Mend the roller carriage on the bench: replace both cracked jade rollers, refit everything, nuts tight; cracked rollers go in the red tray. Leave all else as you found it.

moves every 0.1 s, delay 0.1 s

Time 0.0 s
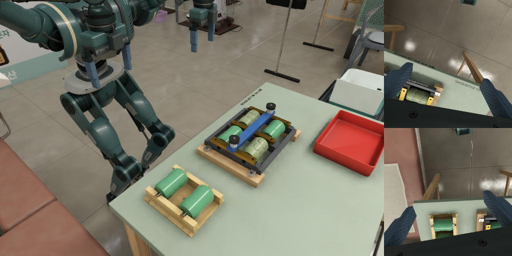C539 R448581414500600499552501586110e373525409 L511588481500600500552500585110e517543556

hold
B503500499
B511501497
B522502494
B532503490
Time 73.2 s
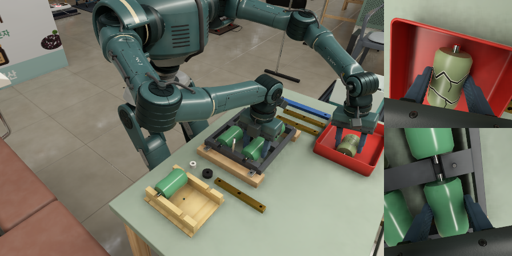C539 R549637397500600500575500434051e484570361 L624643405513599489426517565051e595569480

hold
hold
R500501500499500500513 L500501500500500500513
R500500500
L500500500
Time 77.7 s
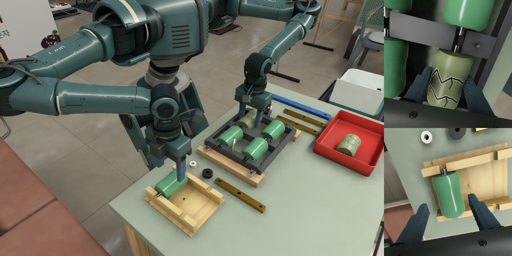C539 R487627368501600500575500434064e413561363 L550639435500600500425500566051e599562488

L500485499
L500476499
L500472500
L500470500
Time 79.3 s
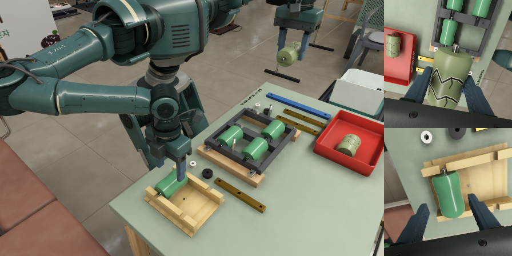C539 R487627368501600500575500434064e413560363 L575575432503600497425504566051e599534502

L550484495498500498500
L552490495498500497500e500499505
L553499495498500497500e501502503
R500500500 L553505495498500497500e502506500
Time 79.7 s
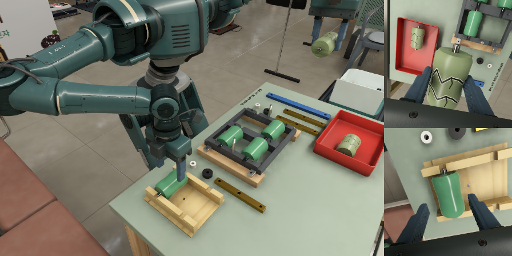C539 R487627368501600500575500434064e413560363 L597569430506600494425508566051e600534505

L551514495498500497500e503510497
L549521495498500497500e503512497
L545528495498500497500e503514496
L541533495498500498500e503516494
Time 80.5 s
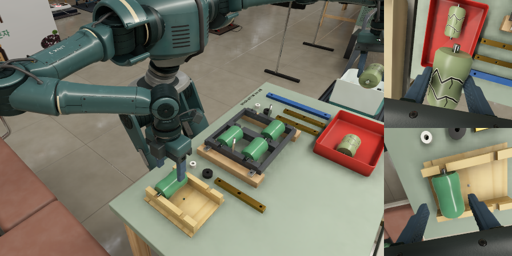C539 R487627368501600500575500434064e413560363 L635594426511599490426515565051e602545502

L515551497
L510552498499500499500
L506548498
L503541499
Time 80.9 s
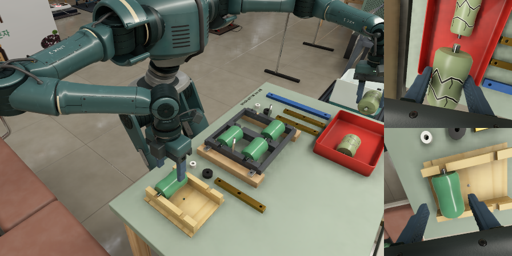C539 R487627368501600500575499434064e413560363 L641617425512599489426517565051e602556500

L500533499
L499528499
L500525500
L500524500
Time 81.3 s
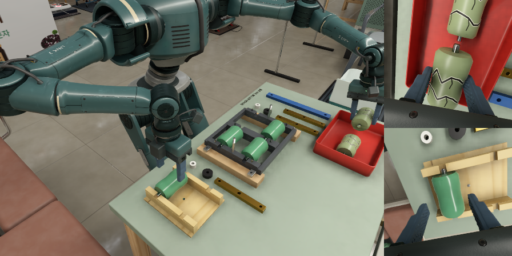C539 R487627368501600500575499434064e413560363 L642632425512599488426517565051e602564498

L499522500
L499519500
L500513500
L500507500
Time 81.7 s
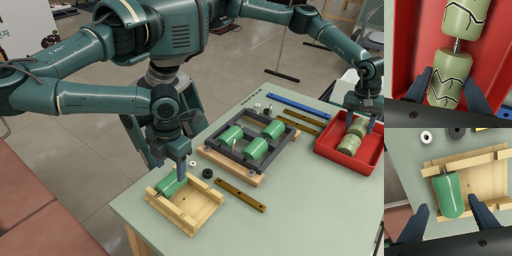C539 R487627368501600500575500434064e413560363 L641641425512599488426517565051e601569496

L500503500
hold
L500500500500500500500
hold
R500501500
R500505499
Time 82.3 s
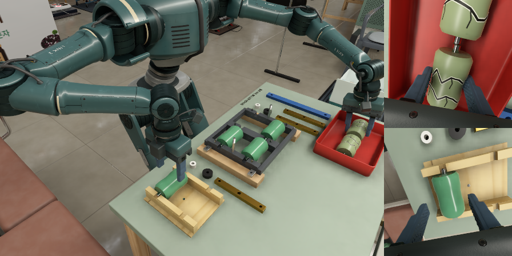C539 R487627368501600500575499434064e413560363 L641643425513599489426517565051e601570496

R500511499
R500517499
R501520499
R501519500
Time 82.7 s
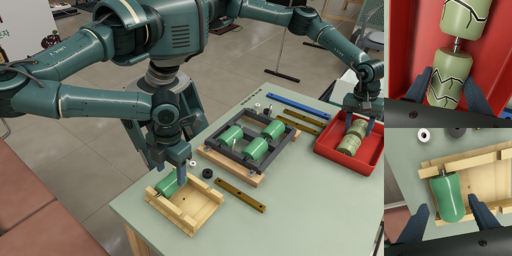C539 R487632368501600500575500434064e413561362 L641643425513599489426517565051e601570496

R500517500
R500511500
R500506500
hold
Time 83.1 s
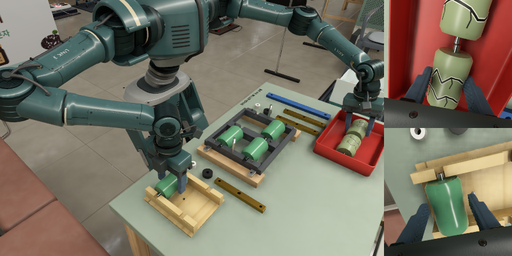C539 R487639368500600500575500434064e415563361 L641643425513599489426517565051e601570496

R500501500
hold
hold
R500500500500500500480 L500501500500500500515
hold
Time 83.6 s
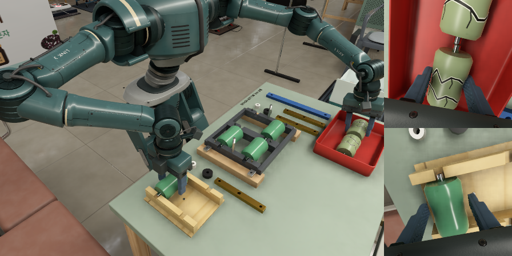C539 R487640368501600500575499434064e415563361 L641643425513599489426517565051e601570496

hold
hold
hold
hold
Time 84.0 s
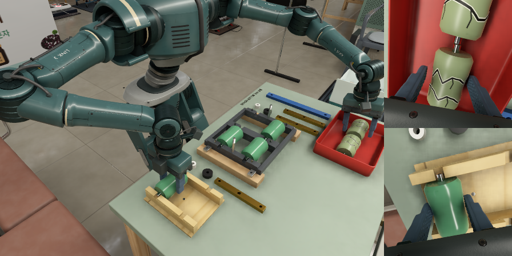C539 R487640368501600500575499434051e415563361 L642643425513599489426517565066e601570496

R500498500 L500499500
R500491500 L500496500
R500482500 L500492500
R500476500 L500485500
R501473501 L500477500
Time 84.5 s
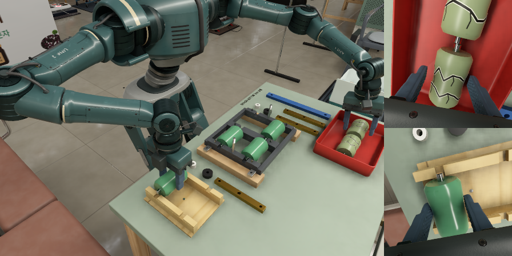C539 R487634368501600500575499434051e414562362 L641640425513599489426517565066e601569496

R506472506 L500474500
R513472513 L499475501500498501500
R520469520e523492488 L493483505499485503500
R525465526e532490486 L487491510498471505500
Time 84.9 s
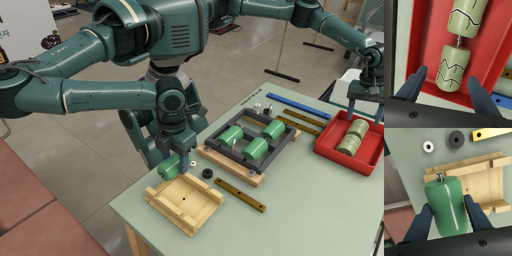C539 R491622372501600500575499434051e416561361 L641629425512599489423517562066e602564498

R527464529 L480497516497464506500
R528466530 L473501520498462506500
R529468530500501500500 L467505524499460507500e503497527
R530470531 L464508526500460507500e502496526
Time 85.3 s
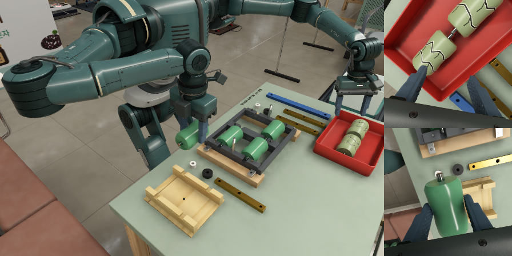C539 R503607384501600500575499434051e432556355 L631628433510599492401511512066e604562507

R532473533500500500500 L463511528501460507500e501500524
R533475534 L463514528502460507500
R533479535 L466515525502461506500
R534483536 L471516521502465504500
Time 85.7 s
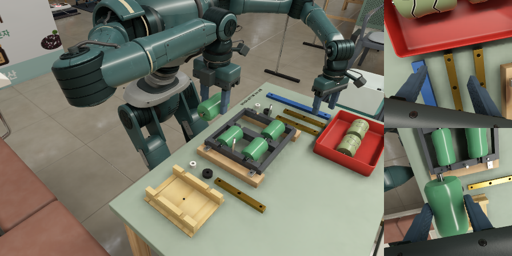C539 R518595399500600500575500433051e456550353 L615633445503600497412502453066e604562518

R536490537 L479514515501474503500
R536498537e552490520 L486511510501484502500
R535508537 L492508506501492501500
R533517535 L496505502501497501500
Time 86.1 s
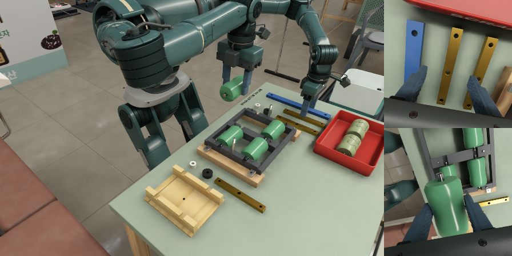C539 R534592415500600500575500433051e480545360 L606639451501600500433500426066e604564524

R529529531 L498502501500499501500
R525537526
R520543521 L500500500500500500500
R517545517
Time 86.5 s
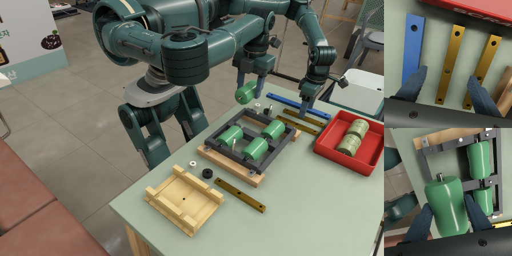C539 R546606428500600500575500433051e498549369 L606640452500600500434500425066e603565524

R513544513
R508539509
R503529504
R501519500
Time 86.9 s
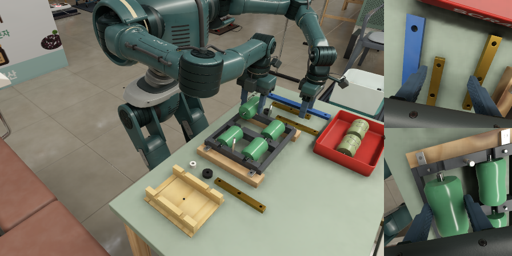C539 R552624434500600500574500433051e506560375 L606640452500600500434500425066e604565524

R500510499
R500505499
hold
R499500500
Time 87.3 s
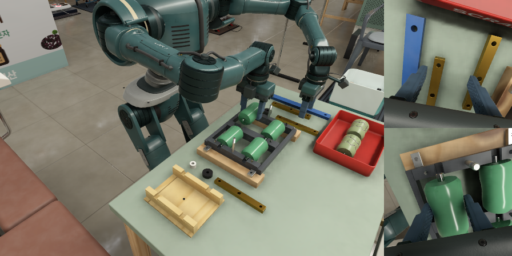C539 R552629433500600500575500433051e506563375 L606640452500600500434500425066e604565524

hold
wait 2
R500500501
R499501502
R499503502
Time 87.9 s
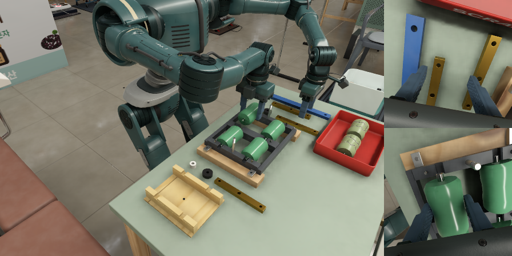C539 R552629434500600500575500433051e506563375 L606640452500600500434500425066e604565524

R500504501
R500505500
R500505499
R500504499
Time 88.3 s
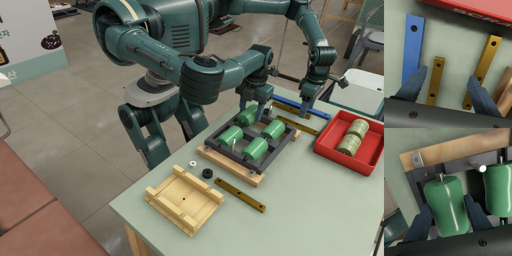C539 R551631434500600500575500433051e506564376 L606640452500600500434500425066e604565524

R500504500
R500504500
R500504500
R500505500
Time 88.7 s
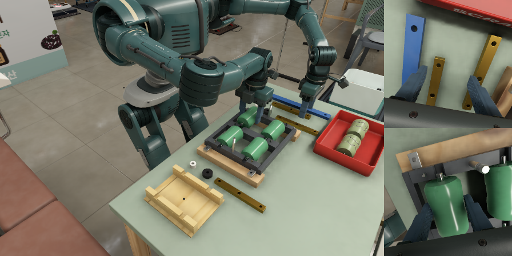C539 R551633434500600500575500433051e506565376 L606640452500600500434500425066e604565524

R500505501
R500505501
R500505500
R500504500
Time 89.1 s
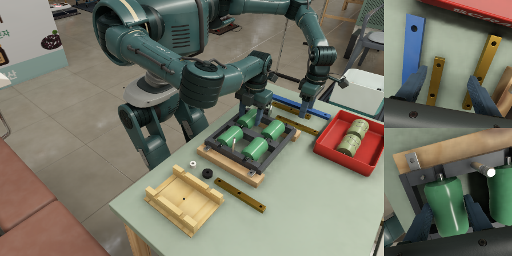C539 R551636434500600500575500433051e506567376 L606640452500600500434500425066e604565524

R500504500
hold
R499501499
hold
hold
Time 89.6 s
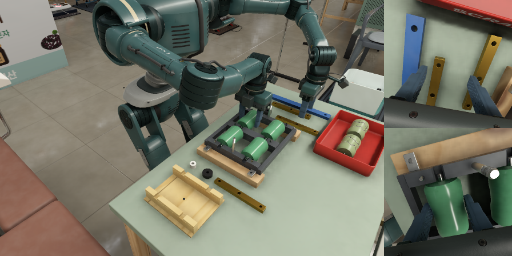C539 R552637434501600500575500433051e506568376 L606640452500600500434500425066e604565524

L496500505500500500466
L492499511
L488499521
L484501527
